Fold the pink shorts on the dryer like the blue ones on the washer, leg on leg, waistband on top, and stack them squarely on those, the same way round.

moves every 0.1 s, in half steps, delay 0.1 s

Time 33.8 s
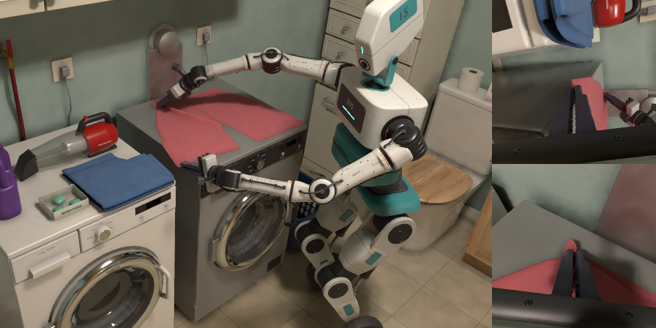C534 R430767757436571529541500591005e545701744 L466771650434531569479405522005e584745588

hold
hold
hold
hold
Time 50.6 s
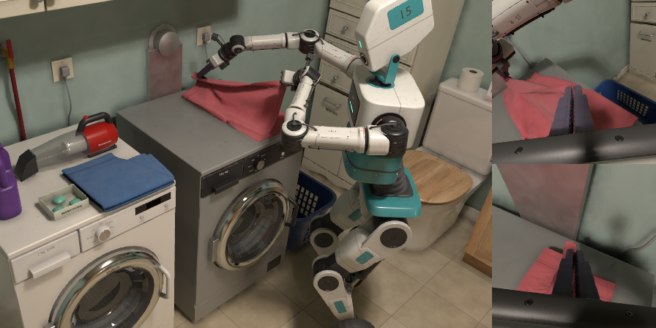C534 R470747794441574533550500587005e585689774 L563725743478551583596524511004e559711618

R518520517499508496500 L545548536493520521500
R516518517499510498500 L543552534493520519500e507502529
R515518514499510498500 L540552531495520519500
R513520514499508498500 L535552525495520519500
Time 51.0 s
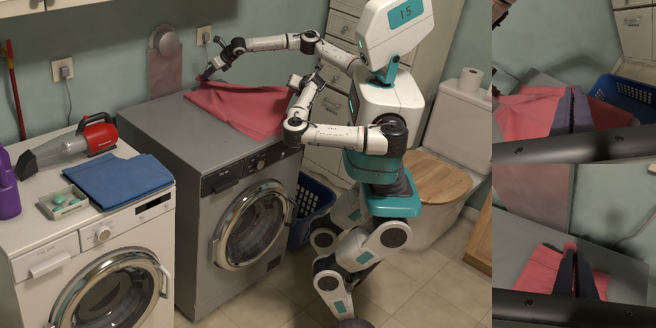C534 R474750797445575536554500584005e586690775 L571735750482552583593537497004e561711623

R510520511499508498500 L530554522495520519500
R508520510499508498500 L527554517496520517500
R506518508499508498500 L521552514496518517500
R505518505498508500500 L518550511496518517500
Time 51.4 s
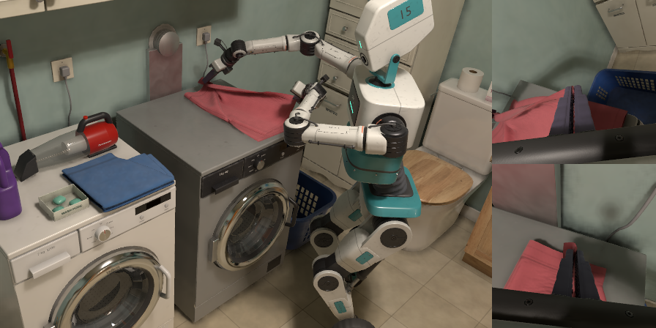C534 R477756800449577538560500580005e585692775 L578748755486553584583552481004e563715628

R503518503498508500500 L515546508498518516500
R501516502498506500500 L512544503499516514500
R500514502498506500500 L506540500497514512500
R500512502500506500500 L504534499497512512500
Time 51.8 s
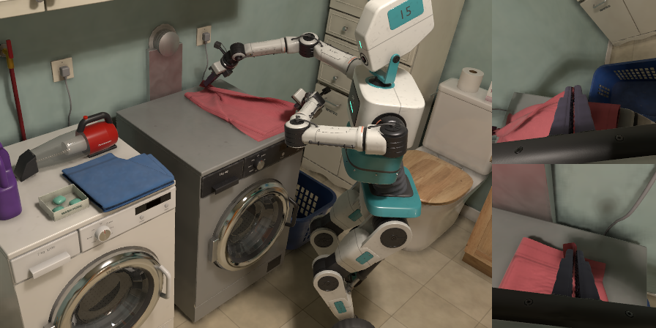C534 R478759800452578539564500577005e584693774 L580758757490553584573561471004e564717629

R498510501500504498500 L502528499498510510500
L502518499
L500506498500502500500
hold
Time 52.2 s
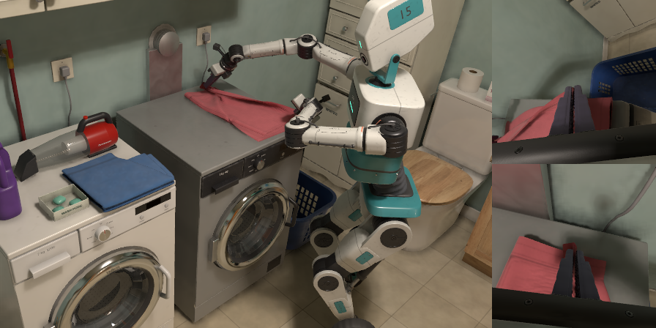C534 R478761801454579540566499575005e583694773 L581763757491553584568565466004e564718629

hold
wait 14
R498502500500500502525
R498506500500500502540
R498508500500502500540
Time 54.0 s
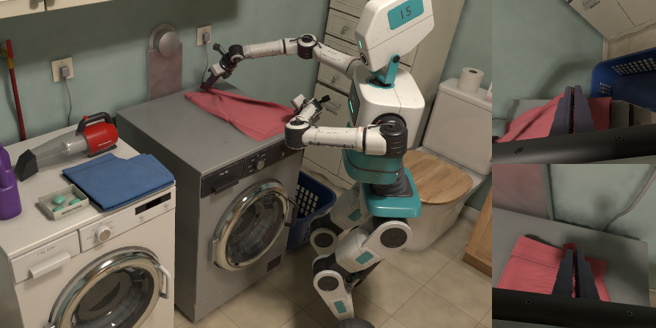C534 R478762801454579540566500575005e583694774 L581763757491553584568565466004e564718629

R496508499500502500540
R498506500500500500540
R503504503500500500520
R509504506
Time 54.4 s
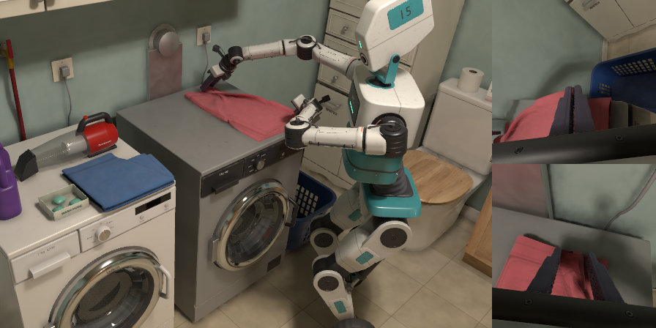C534 R478763801454579540566500575045e583695773 L581763757492553584568565466004e564718629

R512502509
R519502515
R524500518
R530500522
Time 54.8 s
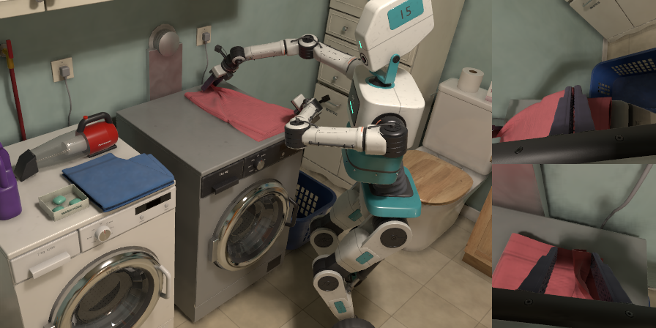C534 R482764804454579541566500575060e587694777 L581763757492553584568565466004e564718629

R533500523
R535500523
R535498525
R537500526
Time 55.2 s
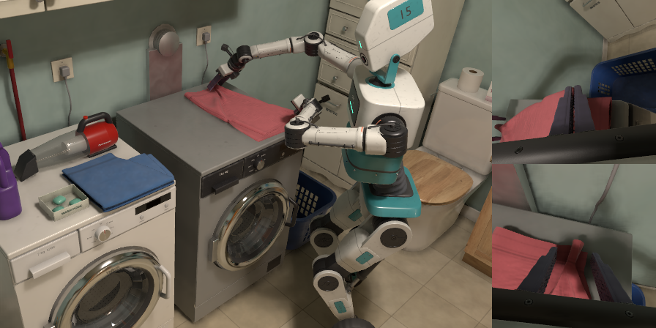C534 R489763809454579541566500575060e594693784 L581763757492553584568565466004e564718629

R539502526500500500500
R538500528
R536500528
R537500526
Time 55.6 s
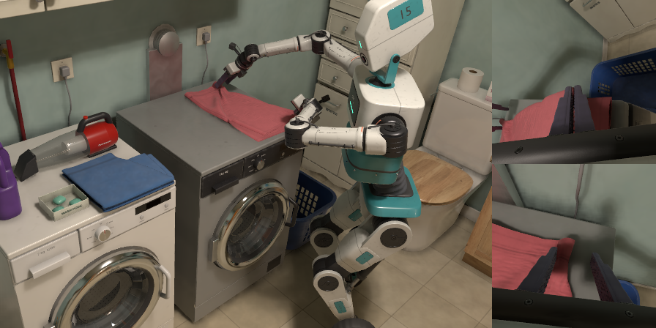C534 R497764814454579541566500575060e602693789 L581763757492553584568565466004e564718629

R537498526e536496519
R533492523e535496517
R528490519e531498514
R516494510500500500500e516500508
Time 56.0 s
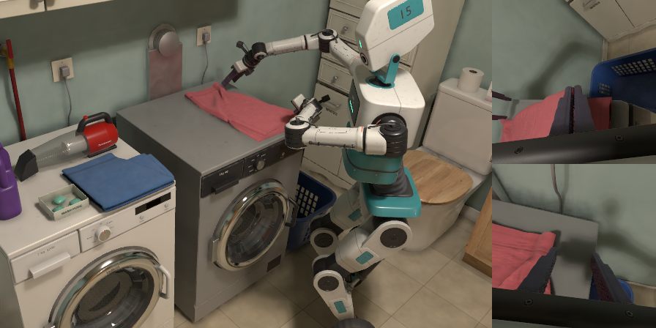C534 R505762820454579541566500575060e610693793 L581763757492553584568565466004e564718629

R505498503e508496502
Re500500500
hold
hold
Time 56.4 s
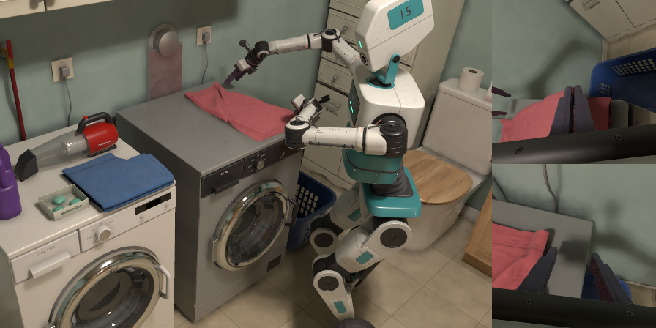C534 R506762820454579540566500575060e611693794 L581763757492553584568565466004e564718629

hold
L494488492
L487472484
L486464480500498500500
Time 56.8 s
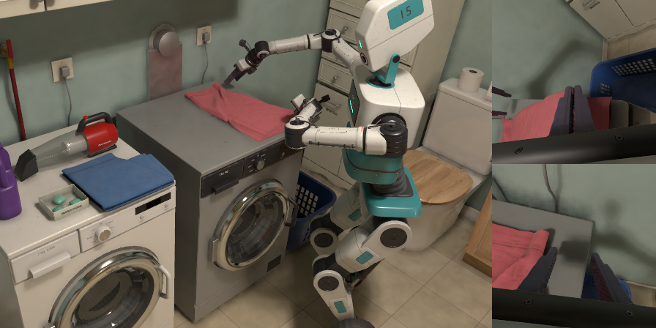C534 R506762821454579541566500575060e611693794 L580762756491553584568565466004e563715627

L486464480e488468481
L487466478500496502500e489470479
L490466475
L494472476500496500500
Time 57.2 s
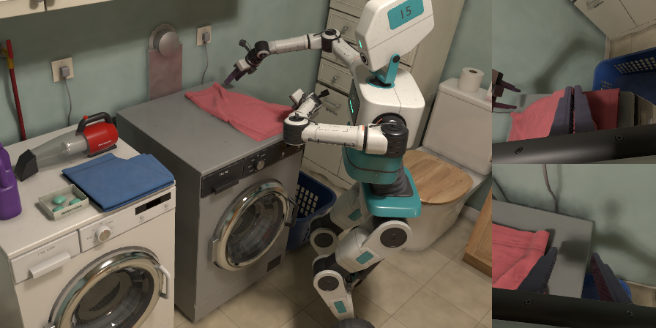C534 R506762821454579541566500575060e611693794 L577754751489553584569565468004e560710622

L498480477
L505488479501498504500
L513496481502500507500
L515504483502500509500
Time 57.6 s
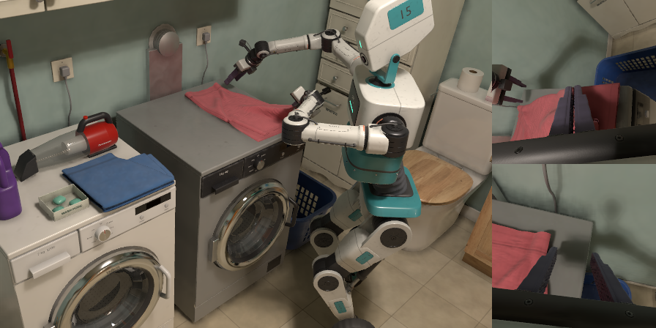C534 R506762821454579541566500575060e611693794 L577750746487552584568566469004e559709618

L514510485503502513500
L513514491503502513500
L510520501501502511500
L511528507500504508500
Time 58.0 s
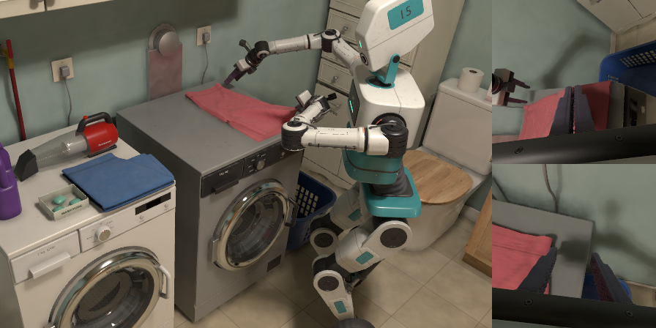C534 R506762821454579541566500575060e611693794 L580752743483549585562573470004e560714618

L512534511500504508500
L514536512500504508500
L515536512500502506500
L514534512501502504500
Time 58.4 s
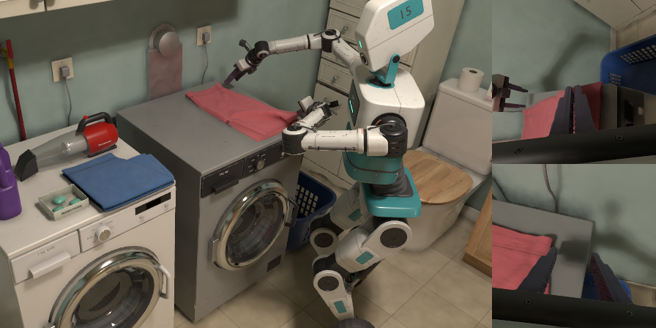C534 R506762821454579541566500575060e611693794 L583760746483548586557576469004e562720621

L512530511501502504500
L507516506
L501506502
L500500500
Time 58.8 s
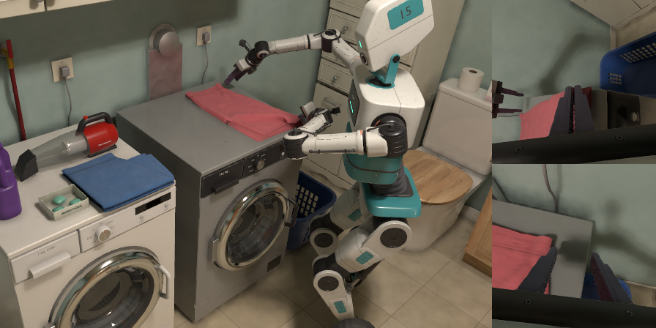C534 R506762821454579541566500575060e611693794 L584765748482547586555578469004e564724622

hold
hold
R507488496496504501503 L501496502500500502521
R513474491492510500505 L505490505500500502531
R516466487489514501500 L509486506
